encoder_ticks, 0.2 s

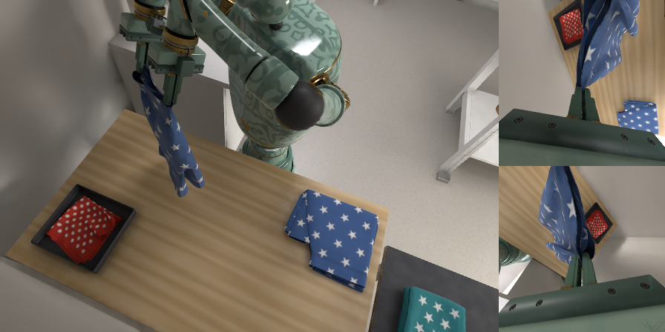R joints 131 28 -80 103 143 -118 30, 433 -70 523, 43 12 -90, 90 -6 42, 5. L joints 139 20 -87 94 154 -132 31, 435 77 542, 42 13 -90, -91 6 -41, 3. Torso joints 359. Base. Camera 606 563 1090, -34 -38 -86, -80 60 5
3541,2364,1141,3217,3675,710,2394,5,3628,2271,1057,3115,3802,544,2396,3,359,0,0,2048

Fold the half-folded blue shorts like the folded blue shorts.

3504,2399,1173,3259,3628,760,2396,0,3657,2242,1027,3094,3825,513,2393,5,359,0,0,2048
